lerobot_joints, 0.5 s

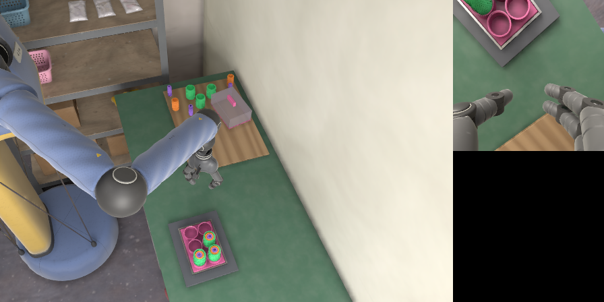R joints 94 65 -115 109 -70 -5 -1, 645 -484 988, 0 0 -100, -68 73 0, 50, tips 0 -37 176, 15 36 178, -15 36 178. Torso joints 892. Camera 335 -1280 2363, 26 53 -81, 92 -38 5
{"j1.pos": 94.4, "j2.pos": 65.4, "j3.pos": -115.0, "j4.pos": 108.7, "j5.pos": -69.7, "j6.pos": -5.1, "j7.pos": -1.2, "grip.pos": 33, "thumb_x.pos": 0.0, "thumb_y.pos": -37.1, "thumb_z.pos": 176.3, "index_x.pos": 15.2, "index_y.pos": 35.7, "index_z.pos": 178.1, "middle_x.pos": -15.2, "middle_y.pos": 35.6, "middle_z.pos": 177.7, "t1.pos": 892.3}

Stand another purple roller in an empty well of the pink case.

{"j1.pos": 92.7, "j2.pos": 54.1, "j3.pos": -113.1, "j4.pos": 109.8, "j5.pos": -69.9, "j6.pos": -5.6, "j7.pos": 11.7, "grip.pos": 33, "thumb_x.pos": 0.0, "thumb_y.pos": -36.4, "thumb_z.pos": 176.3, "index_x.pos": 15.2, "index_y.pos": 35.4, "index_z.pos": 178.0, "middle_x.pos": -15.2, "middle_y.pos": 34.8, "middle_z.pos": 177.7, "t1.pos": 891.8}
